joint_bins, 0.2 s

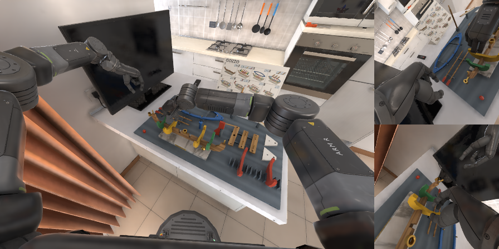R joints 86 10 -93 82 63 -51 17, 530 102 1037, 22 -9 -97, 50 87 3, 16, tips 15 31 124, 24 62 126, 7 62 125, -10 40 66, -22 39 60. L joints 110 33 -132 45 -23 60 119, 636 294 1133, 0 -1 -100, -59 80 -1, 13, tips 15 -27 124, 16 -67 126, 6 -43 74, -10 -40 66, -22 -39 60. Torso joints 394. Base. Head 3 47. Camera 73 7 1486, 68 3 -73, 5 -100 0

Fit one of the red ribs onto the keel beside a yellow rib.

129 149 131 153 129 125 130 42 128 128 128 128 128 128 128 128 128 128 128 128 128 128 128 128 128 128 128 128 128 128 34 128 128 128 128 128 128 128 128 128 128 128 128 128 128 128 128 128 128 128 128 128
